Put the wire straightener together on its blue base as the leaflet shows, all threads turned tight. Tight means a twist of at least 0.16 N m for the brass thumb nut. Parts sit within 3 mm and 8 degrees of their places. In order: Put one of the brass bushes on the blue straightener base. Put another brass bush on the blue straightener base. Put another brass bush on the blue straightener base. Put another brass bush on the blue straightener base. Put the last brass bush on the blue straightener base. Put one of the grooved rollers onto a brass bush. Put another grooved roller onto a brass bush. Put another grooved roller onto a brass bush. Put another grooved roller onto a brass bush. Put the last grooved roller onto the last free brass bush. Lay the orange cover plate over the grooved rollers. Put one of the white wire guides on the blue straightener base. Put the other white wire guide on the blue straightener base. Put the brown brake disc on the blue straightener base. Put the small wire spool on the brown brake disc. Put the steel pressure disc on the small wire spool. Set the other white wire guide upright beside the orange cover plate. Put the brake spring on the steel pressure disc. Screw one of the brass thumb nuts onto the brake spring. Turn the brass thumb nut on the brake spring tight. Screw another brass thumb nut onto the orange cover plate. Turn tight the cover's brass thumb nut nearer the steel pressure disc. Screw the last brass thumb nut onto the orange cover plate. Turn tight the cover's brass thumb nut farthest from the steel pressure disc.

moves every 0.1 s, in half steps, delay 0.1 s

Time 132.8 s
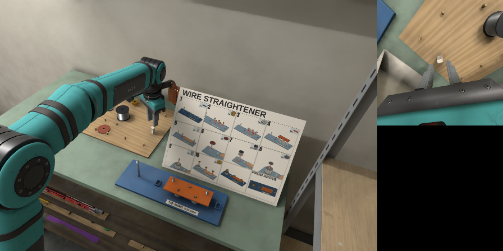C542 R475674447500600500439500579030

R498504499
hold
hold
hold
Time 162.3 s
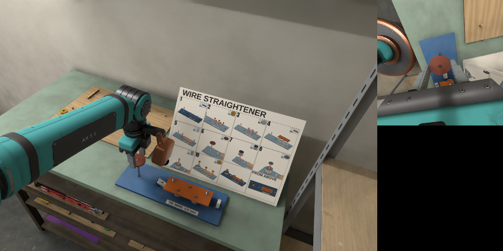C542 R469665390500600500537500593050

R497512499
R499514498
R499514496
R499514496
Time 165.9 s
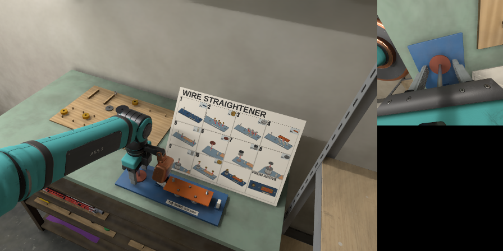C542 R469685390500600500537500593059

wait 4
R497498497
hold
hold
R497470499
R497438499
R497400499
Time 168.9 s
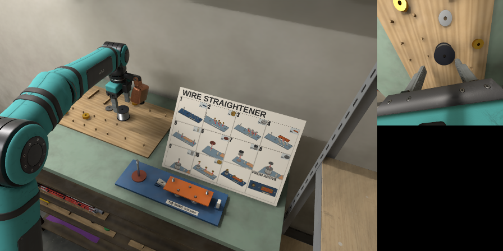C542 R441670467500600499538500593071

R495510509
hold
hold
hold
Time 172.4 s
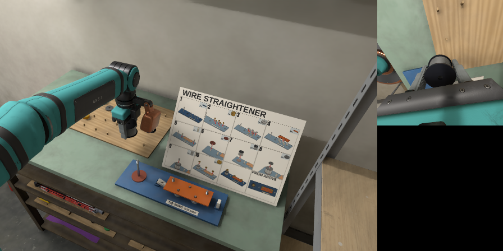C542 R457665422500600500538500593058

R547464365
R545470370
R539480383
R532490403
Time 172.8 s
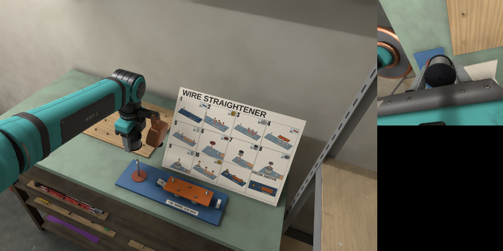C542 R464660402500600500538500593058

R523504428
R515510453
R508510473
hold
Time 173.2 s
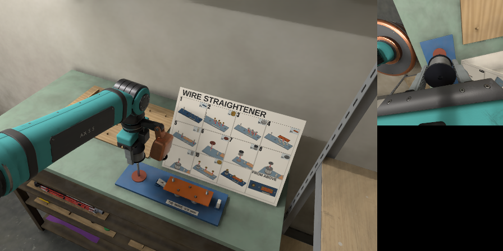C542 R468661391500600500538500593058

hold
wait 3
R499498498
R500500500
R500504500
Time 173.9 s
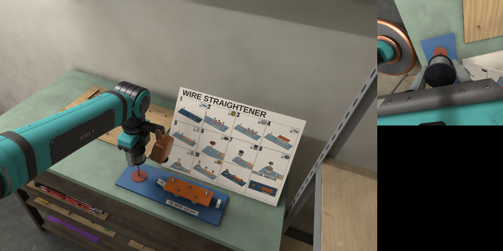C542 R468662390500600500538500593058

R498508501
R497510499
R497510499
R499510498
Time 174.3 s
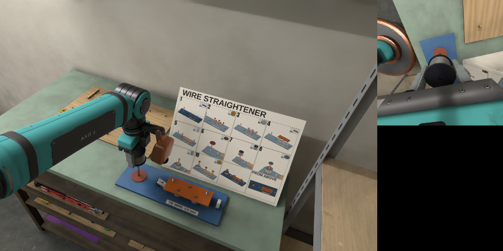C542 R468664390500600500538500593058

R499510498
R499512498
R499512498
R498512496
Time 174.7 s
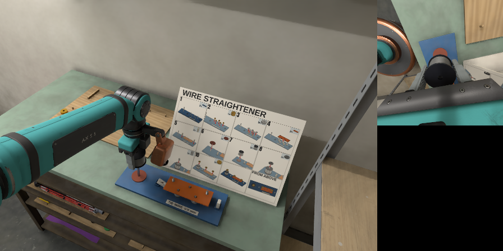C542 R468666390500600500538500593058

R498512496
R498510496
R499510498
R499510498
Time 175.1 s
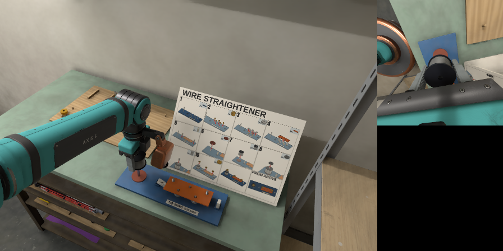C542 R468668390500600500538500593058

R499510498
R499512498
R497512499
R497512499
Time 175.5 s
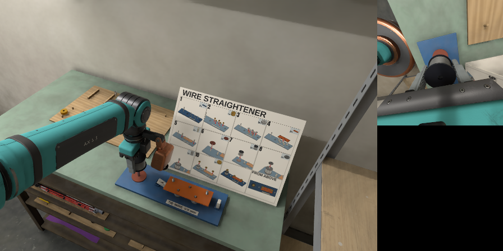C542 R468671390500600500538500593058

R497510499
R499510498
R499510498
R499512498
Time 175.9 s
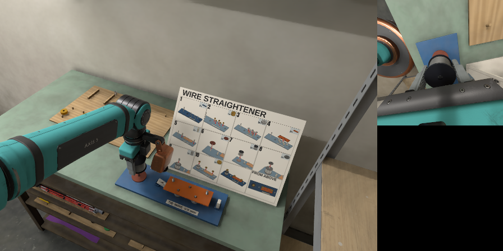C542 R468673390500600500538500593058

R499512498
R499512498
R499510498
R499510498
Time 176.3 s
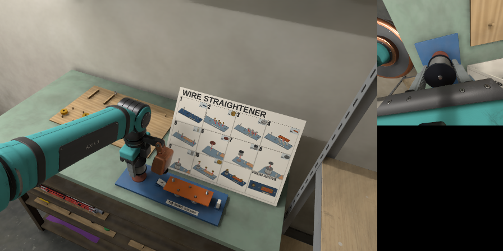C542 R468676390500600500538500593058

R499510498
R499512498
R499512498
R497512499
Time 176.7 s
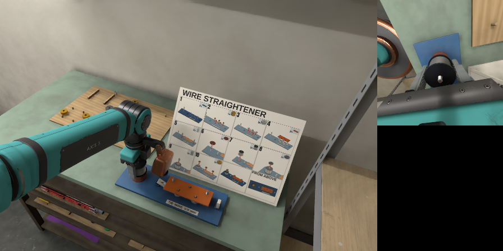C542 R468678390500600500538500593058

R497512499
R497510499
R499510498
R499510498
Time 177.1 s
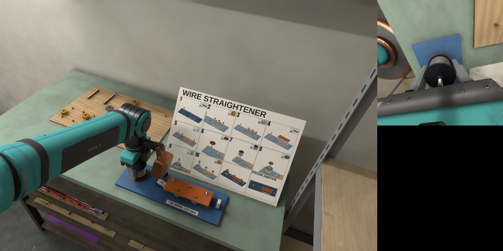C542 R468680390500600500538500593058

R499512498
R499512498
R499512498
R499508498
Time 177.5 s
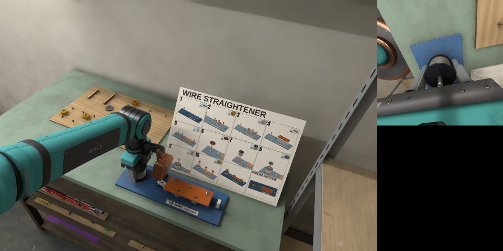C542 R468683390500600500538500593058

R499506498
hold
R499500498500500500510
R499498498500500500507
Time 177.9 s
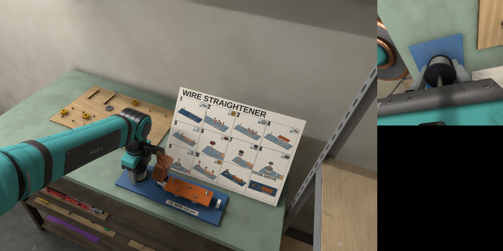C542 R468685390500600500538500593058

hold
hold
hold
hold
R497470499
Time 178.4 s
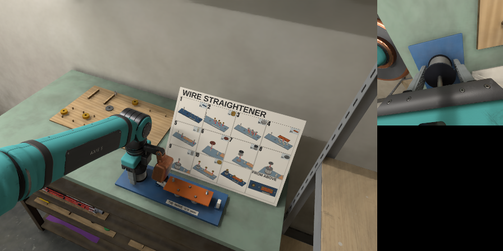C542 R469685390500600500538500593065

R497440499
R497404499
R497386499
R492392512
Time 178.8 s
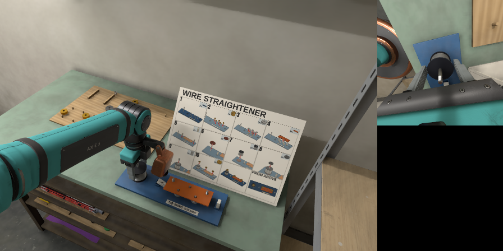C542 R468676390500600500538500593065

R482412531
R464442566
R449468598500500500495
R439490620
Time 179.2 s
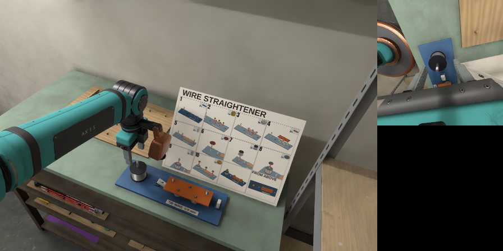C542 R465663396500600500538500593065

R432506631500500500495
R431514634
R430520635503500501495
R430522635
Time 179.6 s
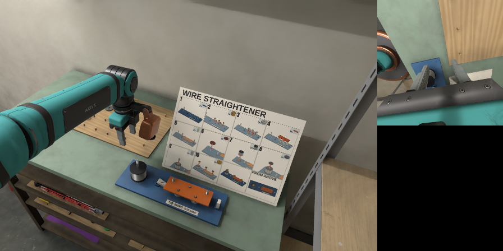C542 R456664416501600499538501593050

R428524635
R429524637
R428524637
R430524636
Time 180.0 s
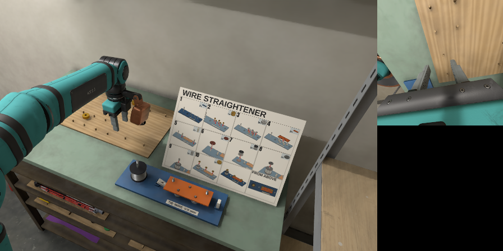C542 R445667437500600500538500593050

R430524636
R430524636
R429524634
R431528632
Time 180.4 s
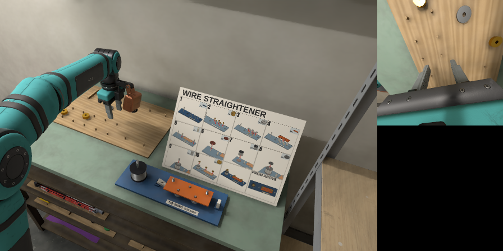C542 R435671458500600500538500593050

R434530624
R443534610
R453536591
R467536563
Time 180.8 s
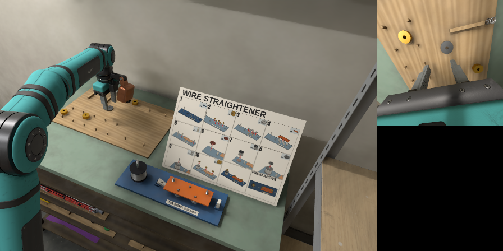C542 R425676477500600500538500593050

R479532539
R489522520500500500500
hold
hold
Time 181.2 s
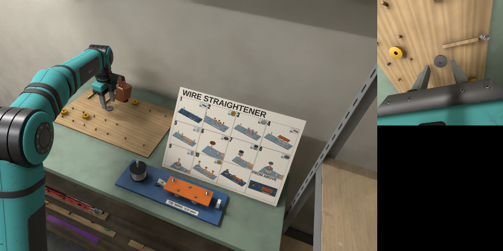C542 R422681483500600500538500593050

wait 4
R501498497
hold
hold
R502512499
R502526499
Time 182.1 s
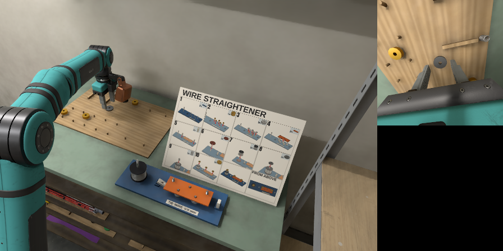C542 R422681483500600500538500593050

R502532499
R501530497
hold
hold
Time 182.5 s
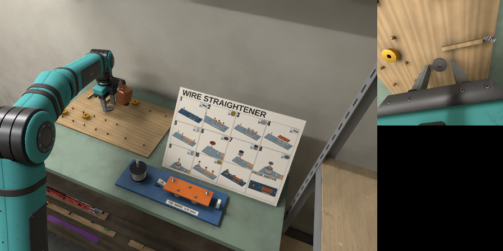C542 R422686484500600500538500593050

hold
hold
R499498498500500500476
hold
hold
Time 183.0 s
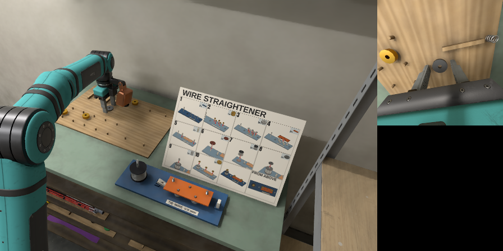C542 R422687483500600500538500593047

hold
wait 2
R504476490
R512454476
R527436444
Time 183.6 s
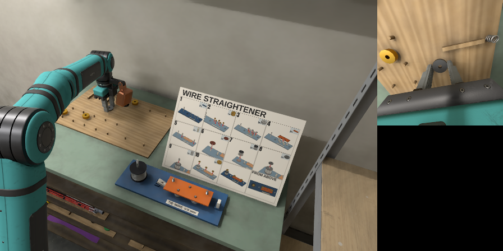C542 R422687483500600500538500593035

R542430412
R556436387
R564446370
R568456364
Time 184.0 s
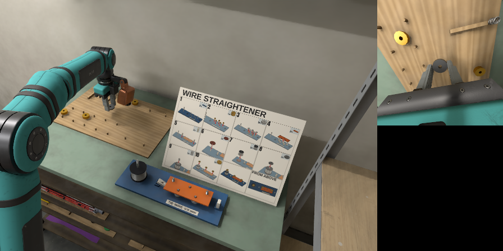C542 R427677473500600500538500593035

R569462360
R568464360
R569464360
R569464360
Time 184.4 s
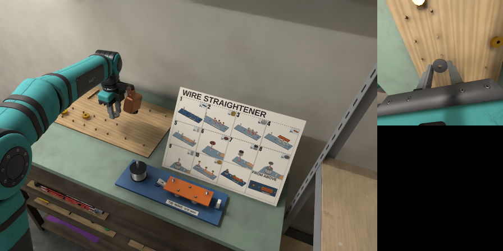C542 R438671452500600500538500593035

R569464360
R568464358
R568464358
R569466360
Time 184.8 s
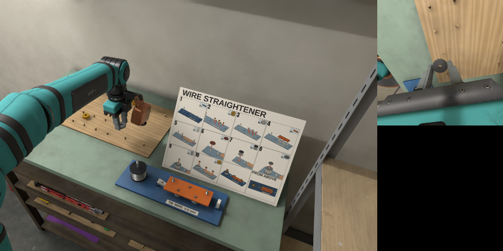C542 R448666431500600500538500593035

R569466360
R568470363
R566474365
R559484379
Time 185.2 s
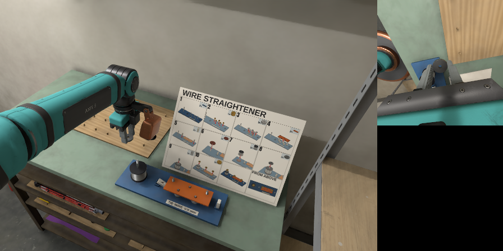C542 R459662410500600500538500593035

R551494395
R536508423
R523514450
R513514473
